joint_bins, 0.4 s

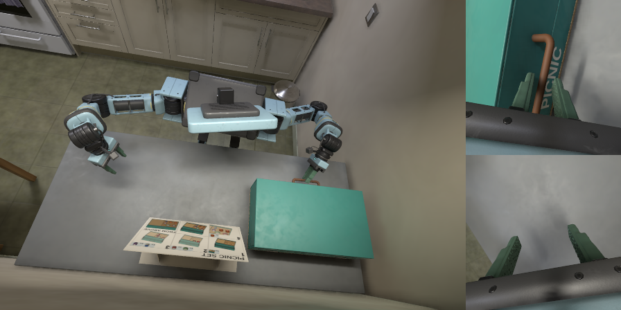R joints 138 71 -65 101 -67 113 -41, 460 -388 184, 3 24 -97, 99 -16 -1, 72. L joints 148 131 -84 135 -70 66 -90, 340 467 111, 70 -29 -65, -69 -4 -72, 28. Torso joints 225. Base. Camera 780 23 1111, -44 6 -90, -14 98 13

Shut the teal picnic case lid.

128 128 128 128 128 128 128 167 135 138 149 121 148 154 120 112 129 128 128 128
